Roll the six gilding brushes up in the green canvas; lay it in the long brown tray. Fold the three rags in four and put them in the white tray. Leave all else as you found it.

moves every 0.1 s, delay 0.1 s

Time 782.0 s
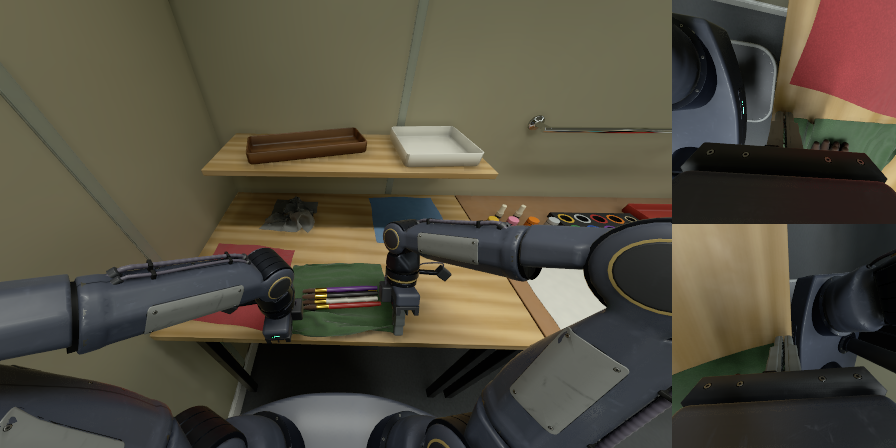C543 R535637304500588453500453412001e573543277 L471639305500600500495500600002e423539259 E500542

R500495501502497500500 L500494498498500500500
R500493502502496500500 L500491499497500500500
R500491502503496500500 L500490499497500500500
R500491503 L500490499497500500500
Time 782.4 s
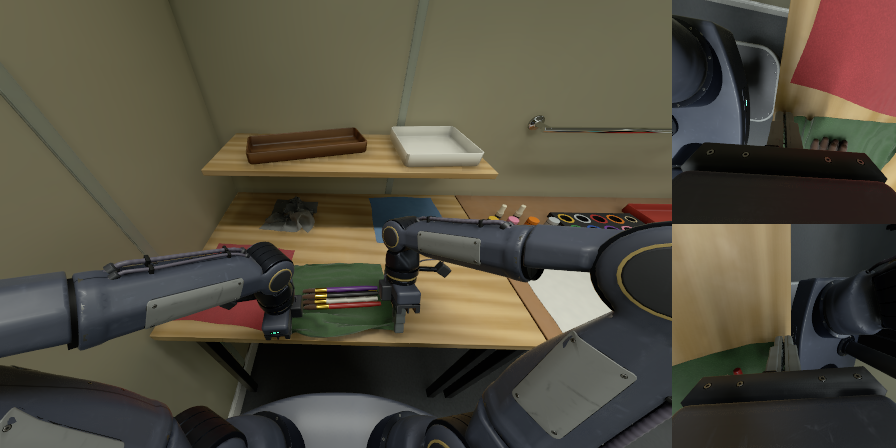C543 R535635305502590456504456410001e573542275 L471636305500600496495504600002e423539259 E500542

R500490504502499500500 L500489499497500500500
R500490505502500500500 L500488500496500500500
R500491505502500500500 L499488501495500500500
R500491505502500500500 L499488502495500500500
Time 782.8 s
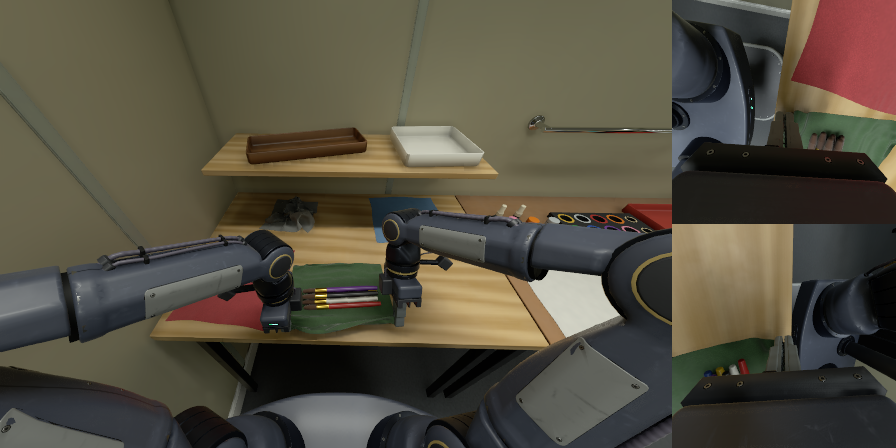C543 R535631307502591459505459409001e573542274 L471631305500600490495510599002e423539259 E500542

R500491506 L499489502495500499500
R499490507502500500500 L499490503496500499500
R499491508 L499491505496500500500
R500492508502500500500 L499491506496500500500
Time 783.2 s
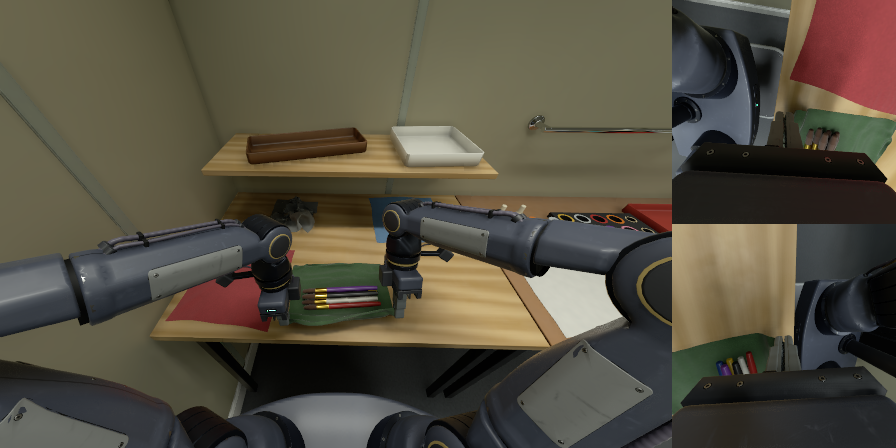C543 R535627310502592461505461408001e573542273 L470627307501599484495517598002e423539261 E500542

R500493509 L499492508496500500500
R499493509 L499493509496500500500
R499495510501500500500 L500495509496499500500
R499496510 L500496509495499500500
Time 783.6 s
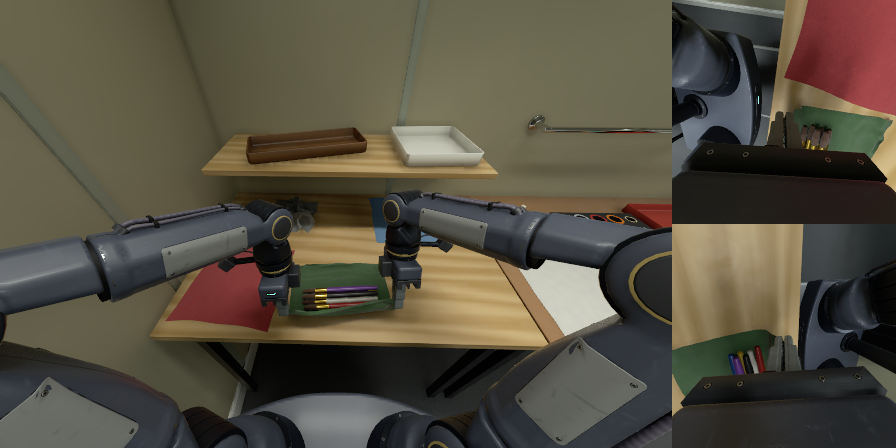C543 R535624315502593462505462408001e573542275 L470624311501597477494523597002e425540266 E500542

R499496511 L499496510495500500500
R499497511 L499497511496501500500
R500498510e494501508 L499498511496500499500
R500499511499500500500 L499499510495500499500
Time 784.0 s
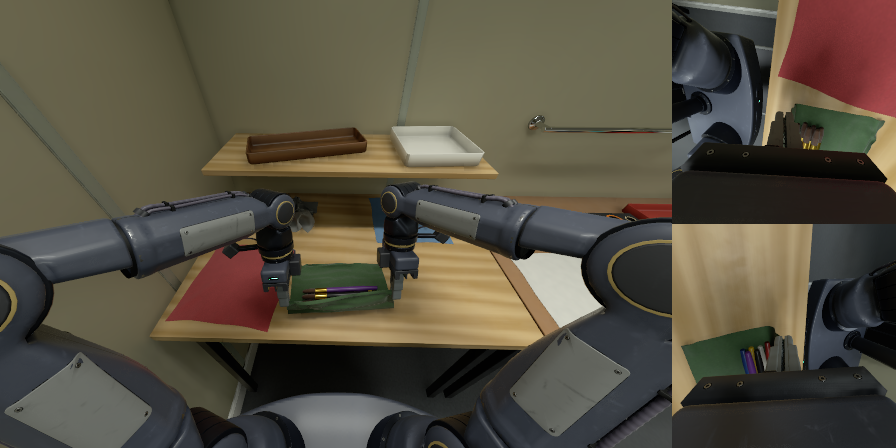C543 R535623320502593463505462407001e571543278 L470623316502596471495529595002e427541272 E500542

R499500512498500500500 L499501510495500500500
R499502512497500500500 L500502511495500500500
R499502511497500500500 L499502511494500500500
R499503510497500500500 L499503510495500500500
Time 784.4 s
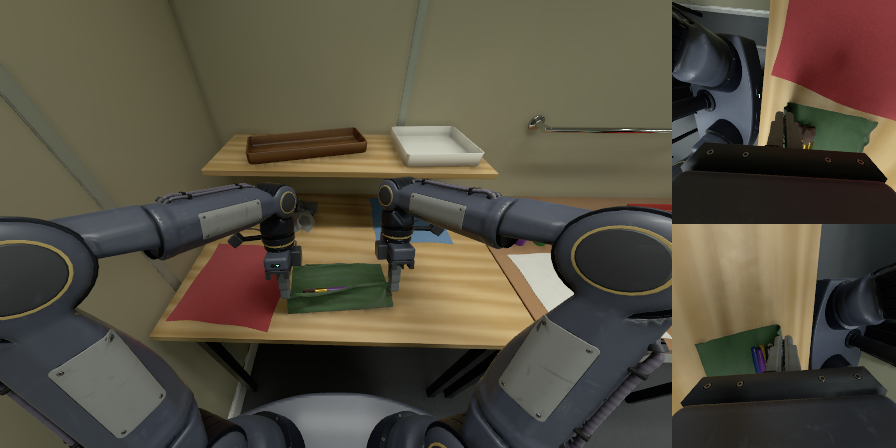C543 R534624325502591459505459409001e569545284 L470624321502593463495538593002e429543280 E500542

R499503509497500500500 L499503509495500499500
R500503508497500500500 L500503508495500499500
R500504507497500500500 L500504508495500500500
R500505506496500500500 L500505507496500500500
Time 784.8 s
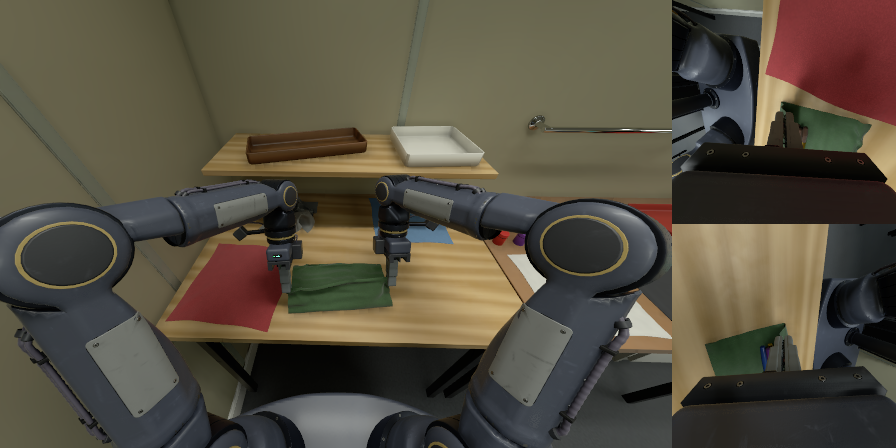C543 R534625328502589455505455411001e568547289 L469625325503590456495544590002e431544286 E500542

R499505506496500499500 L499505506496500500500
R499505505497500499500 L499504504496500500500
R500504503498500500500 L500504503496500500500
R500503501498500500500 L500503502
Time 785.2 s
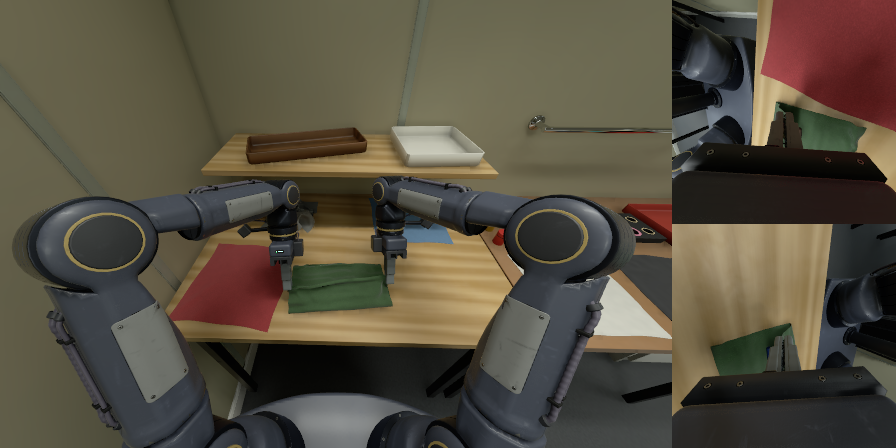C543 R534628331503587450505450414001e566550295 L469627327502587450495550586002e433548292 E500542

R500501501 L500502502499500500500
R499501500499500500500 L500501501499500500500
hold
R500500499
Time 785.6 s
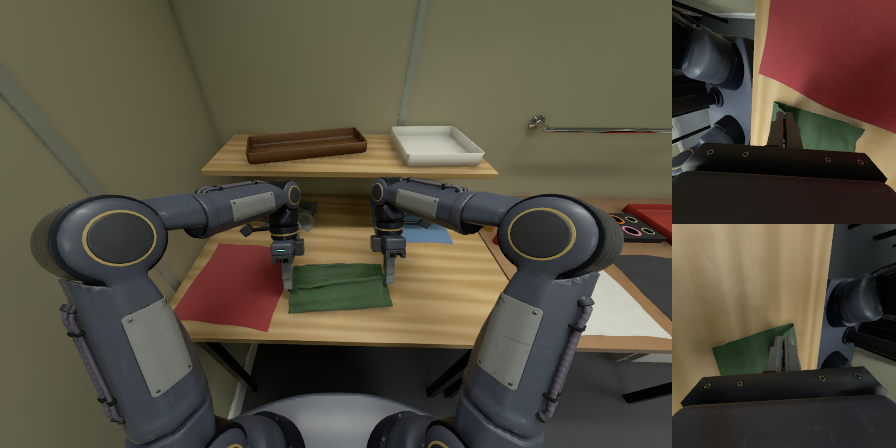C543 R534628332503586449505448414001e566551296 L469628328502586449495551586002e433549294 E500542

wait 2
R500500500 L499501500
R500502501499500500500 L500502500499500500500
R500504502498500500500 L500504502498500499500
R500505502498500500500 L500505503498500499500
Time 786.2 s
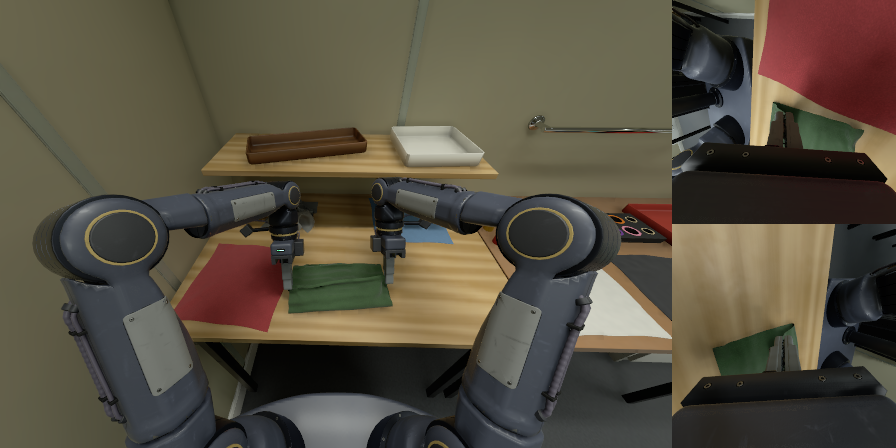C543 R534629332503585448505448415001e565552298 L469629328502585448495552585002e434549295 E500542

R499505502 L500505502498500500500
R499505501499500500500 L501505501
R499505501 L501505502
R499505501 L501505502
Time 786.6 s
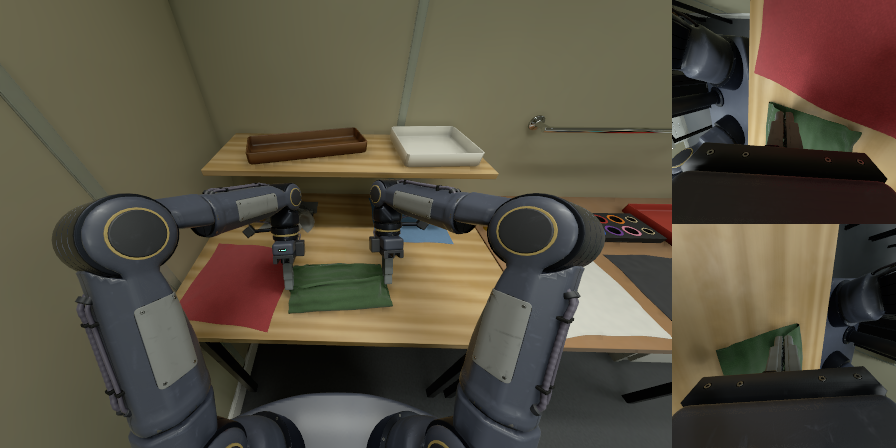C543 R533631333503584446505446416001e565553300 L469632330503584446496554584002e434551298 E500542

R499504500 L501505501
R499504500 L501504500
R499503500 L501503499
R499502499 L501502499
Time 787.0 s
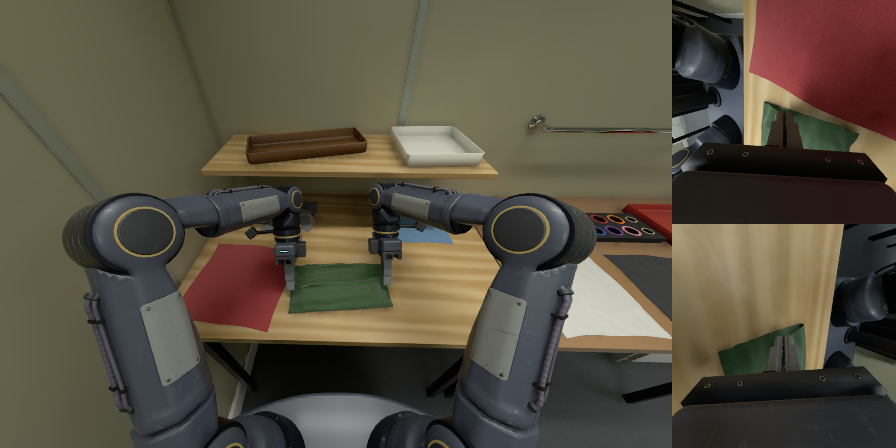C543 R533634334503584446505446416001e564554301 L470634330503584446495554584002e435552299 E500542

R499501499
L500500499
hold
hold
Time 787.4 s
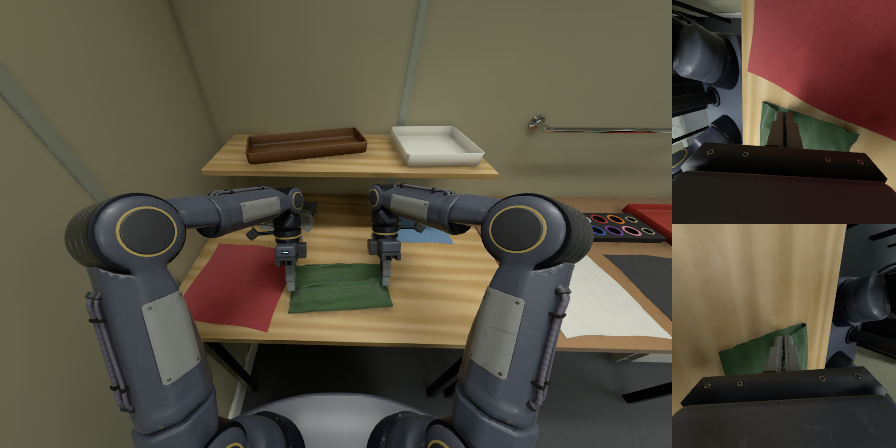C543 R533634334503584446505446416001e564554301 L470634330503584446495554584002e435552299 E500542

R500499499500500500512 L500499500500500500512
hold
L500500499
hold
hold
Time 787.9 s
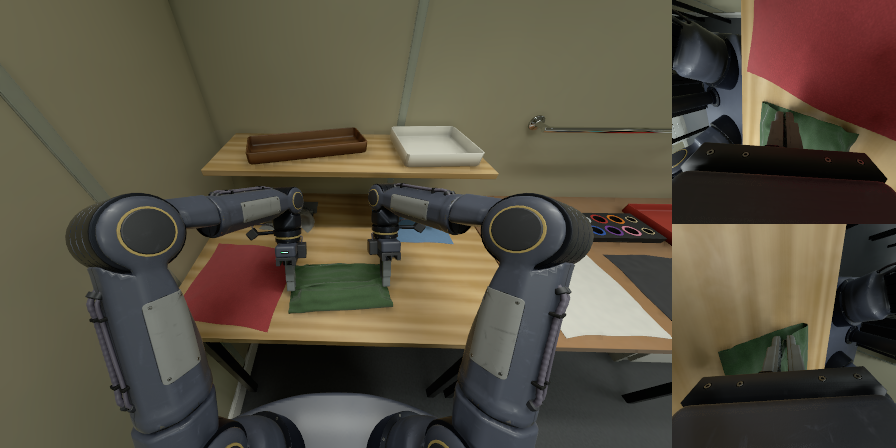C543 R533634334503584446505446416013e564554301 L470634330503584446496554584011e435552299 E500542

R500500499
hold
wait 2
R500500500501500500500 L500500500501500500500
R500500501502500500500 L500500501502500500500
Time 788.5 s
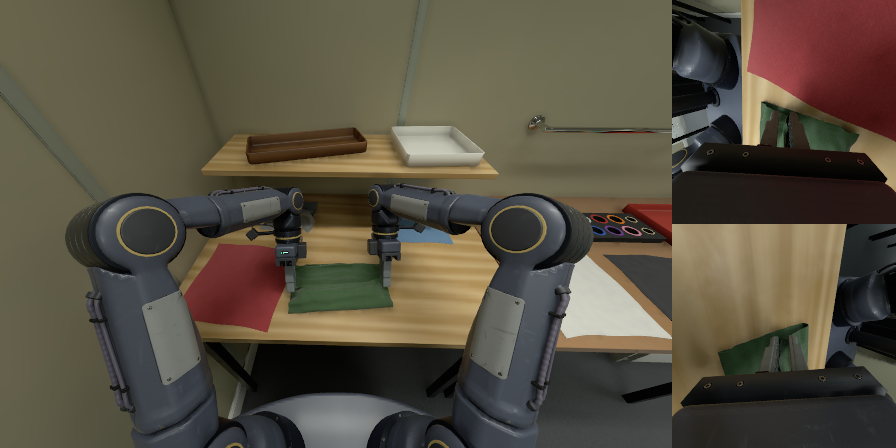C543 R533634334503584446505446416013e564554301 L470634330503584446495554584014e435552299 E500542

R500500501504500500500 L500500501504500500500
R500501502506500500500 L501501502506500500500
R499501503508500501500 L501502503507500500500
R499502503508500501500 L500502503508500501500
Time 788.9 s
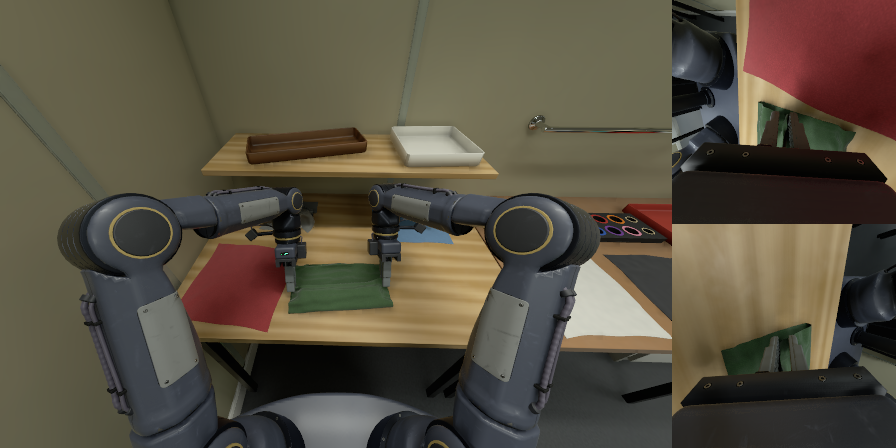C543 R533635335503588452505452413013e565552299 L470635331503587452496548587014e434550297 E500542

R500502503508500500500 L499501503509500501500
R500502503509500500500 L500501503509500501500
R500502503510500501500 L500502503509500501500
R499502503510500501500 L500502503510500500500
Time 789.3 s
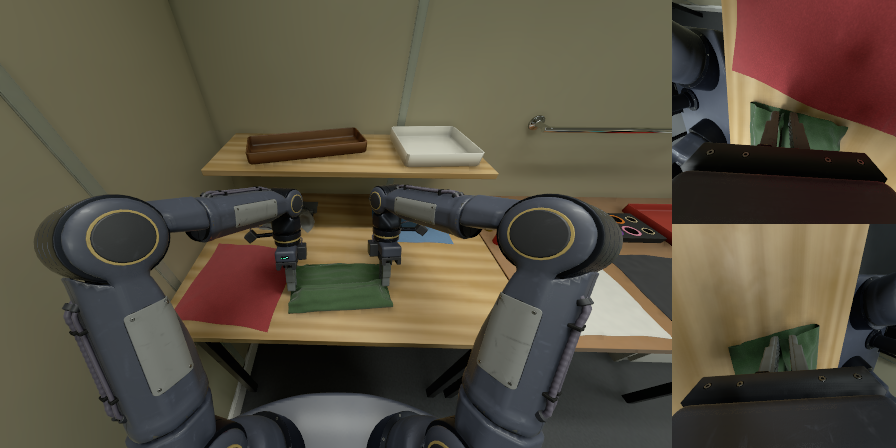C543 R533636337502593463505463407013e566550294 L470636333502593463495537593014e433548293 E500542

R500501503510500501500 L500501503510500500500
R500500504509500500500 L499501503509500501500
R500500505509500500500 L499500504509500501500
R500500505509500501500 L499500505509500500500
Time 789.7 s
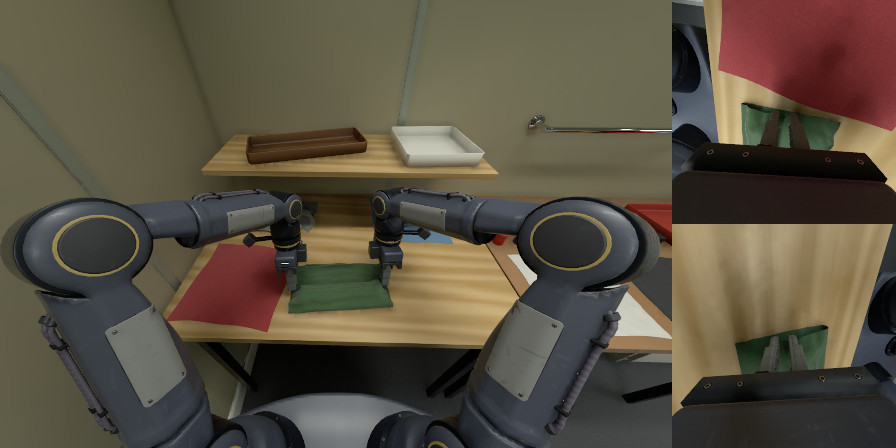C543 R532637338501597477505477403013e568547290 L470637335501597476495524597014e432545288 E500542

R500499505509500501500 L500499506509500500500
R500499506509500501500 L499499506509500501500
R500499507508500500500 L499499506508500501500
R501498507506500500500 L498498507507500500500
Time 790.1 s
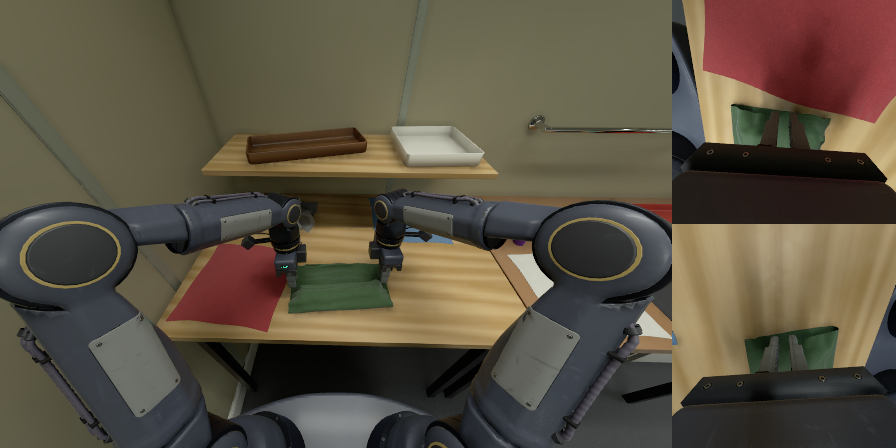C543 R532637341500599490505490401013e569545286 L470637338500599489495511599014e431544284 E500542

R501496508505500500500 L498496508505500500500
R501494508505500500500 L498495507505500500500
R500494506504500500500 L499494506504500500500
R500494505503500501500 L498494504503500500500
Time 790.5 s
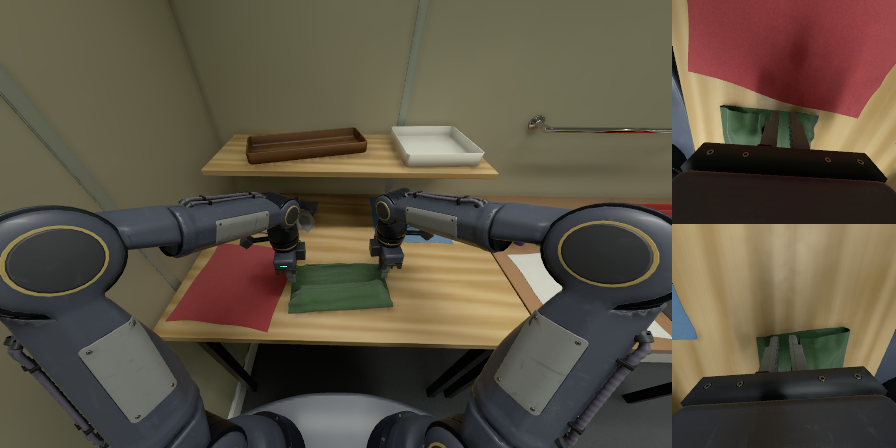C543 R533635345500600497505497400013e569545284 L469635341500600497495503600014e431543283 E500542

R500496504502500501500 L499496503
R501497502502500500500 L499497502501500501500
L500499501501500501500
hold
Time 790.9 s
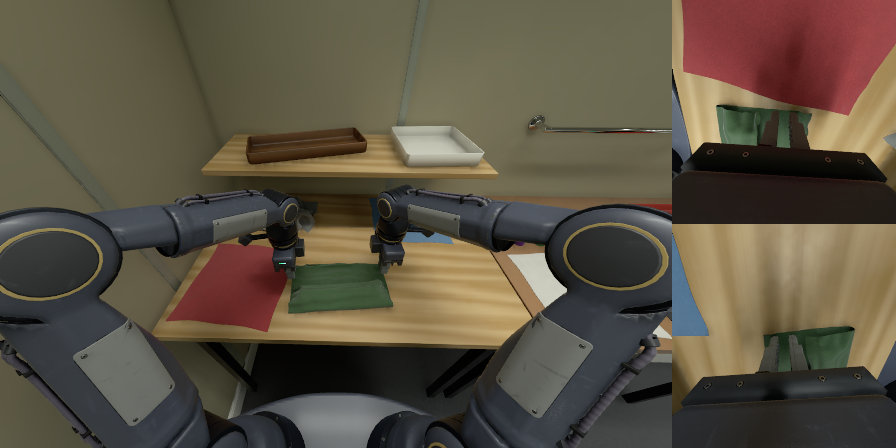C543 R533634347500600500505500400013e569545284 L469634343500600500495500600014e431543282 E500542

hold
L500499499
R500500500500500500511 L500499499500500499511
R500499501 L500499502
R500499503 L499500505500500500500
